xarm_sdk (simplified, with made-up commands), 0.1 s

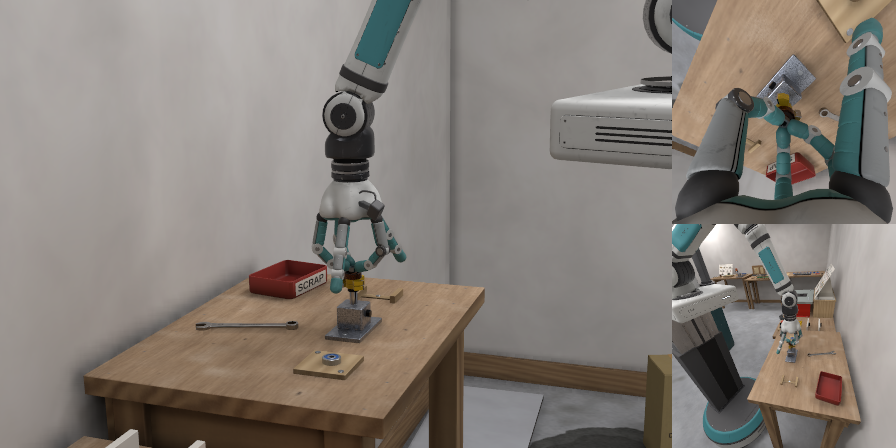R 499 215 102, 0 0 -100, 99 12 0, 9, tips 0 -13 132, 100 -33 140, 7 9 131, -8 10 132, -100 -32 140. Base. Camera -380 1311 498, 62 -75 -22, -77 -64 -2
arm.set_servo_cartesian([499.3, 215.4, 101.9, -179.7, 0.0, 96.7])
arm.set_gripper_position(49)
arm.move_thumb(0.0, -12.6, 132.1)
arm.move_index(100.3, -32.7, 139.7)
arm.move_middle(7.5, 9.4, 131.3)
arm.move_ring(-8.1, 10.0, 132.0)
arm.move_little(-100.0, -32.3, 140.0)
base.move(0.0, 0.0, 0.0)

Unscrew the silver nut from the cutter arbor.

arm.set_servo_cartesian([499.9, 215.0, 100.7, -179.9, 0.0, 122.7])
arm.set_gripper_position(0)
arm.move_thumb(0.0, -6.8, 127.7)
arm.move_index(100.1, -32.6, 140.2)
arm.move_middle(5.1, 6.4, 128.2)
arm.move_ring(-3.7, 6.0, 128.1)
arm.move_little(-100.3, -32.3, 139.9)
base.move(-0.1, 0.1, 0.0)
